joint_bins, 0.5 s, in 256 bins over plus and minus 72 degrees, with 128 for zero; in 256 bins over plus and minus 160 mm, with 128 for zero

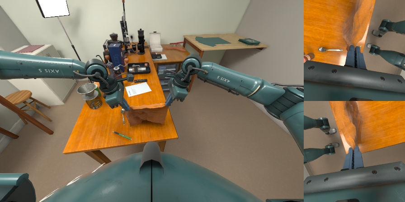R joints 75 36 -73 103 -92 84 -31, 451 -79 978, -1 30 -95, 100 8 2, 2. L joints 110 44 -117 114 -75 56 -21, 423 117 977, 4 -30 -95, -99 -12 -1, 3. Torso joints 414. Base. Head 0 46. Camera 110 0 1343, 70 0 -72, 0 -100 0

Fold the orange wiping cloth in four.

132 131 131 134 133 133 131 0 133 132 132 131 132 135 125 0 128 128 128 128 128 128
